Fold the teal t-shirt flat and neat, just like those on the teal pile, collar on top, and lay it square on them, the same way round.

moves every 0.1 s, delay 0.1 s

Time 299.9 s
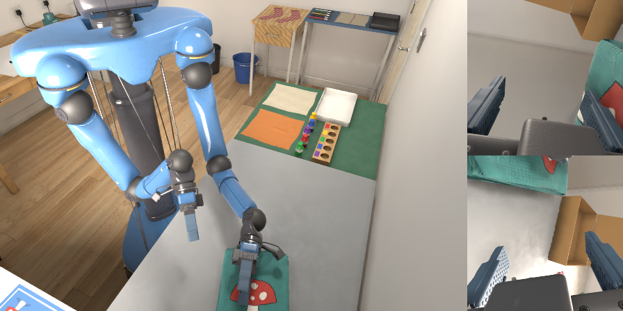C543 R474695372520562424515421440094e412717439 L509700332483505402502600505093e488710462

L500509501
L500507501
L500505500
L500504500
L500503500
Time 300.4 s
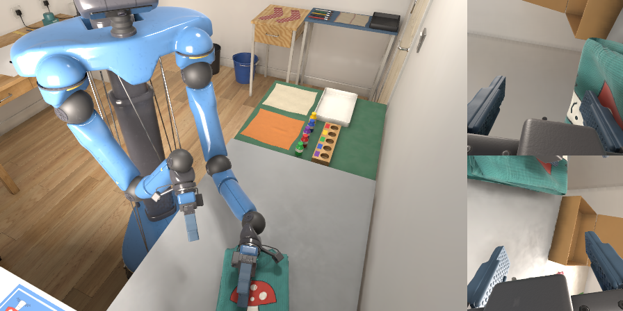C543 R474695372520562424515421440094e412717439 L509704332483505402502600505093e488710463

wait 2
L500501500
L500500500
L500500500
L500500500
L500499500
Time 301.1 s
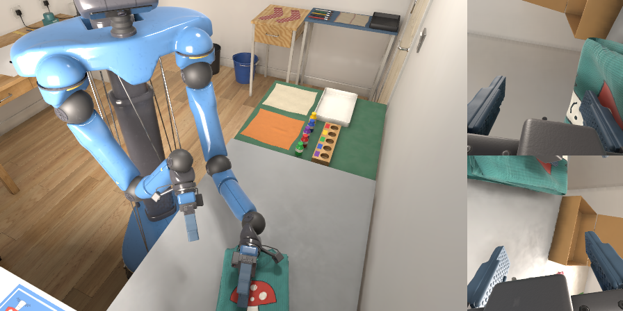C543 R474695372520562424515421440094e412717439 L509704332483506402502600505093e488710463

L500499500
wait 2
L500500501
L500500502
L501500503
L501500504
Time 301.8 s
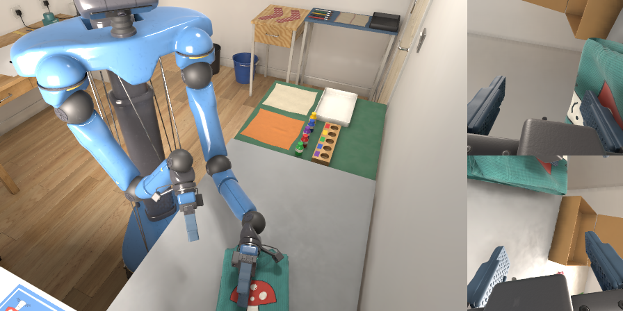C543 R474695372520562424515421440094e412717439 L509703332483506402502600505093e488710463

L500500504
L500500504
L501500503
L501500503
hold
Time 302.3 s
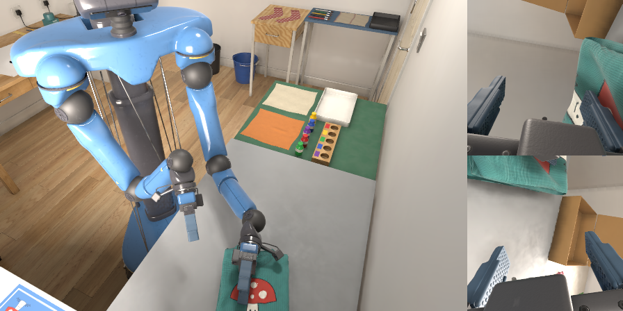C543 R474695372520562424515421440094e412717439 L509703334483505402502600505093e488711464

hold
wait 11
L500497501
L500493501
L500490502
L500488503
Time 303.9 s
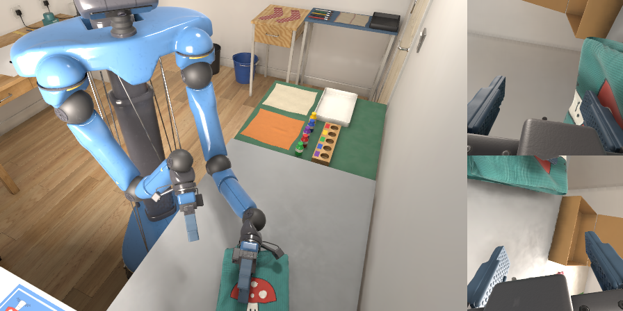C543 R474695372520562424515421440094e412717439 L509702334483505402502600505093e488712465

L500488507
L499488511
L497488517
L495489523
L494493525
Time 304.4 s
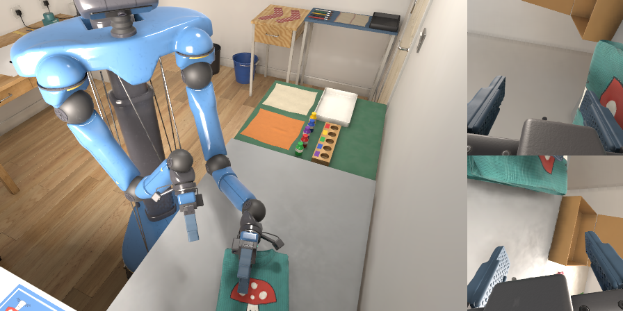C543 R474695372520562424515421440094e412717439 L509696340483506402502600505093e487713468

L494496525
L494498524
L494499522
L495499517
L496500512
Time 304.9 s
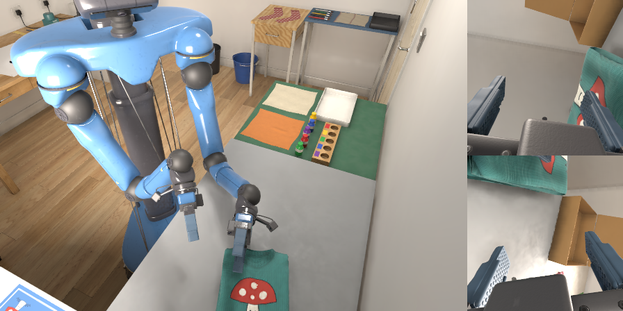C543 R474695372520562424515421440094e412717439 L506694353483506402502600505093e483719478

L498500507
L499499502
hold
hold
L500502501503500500500
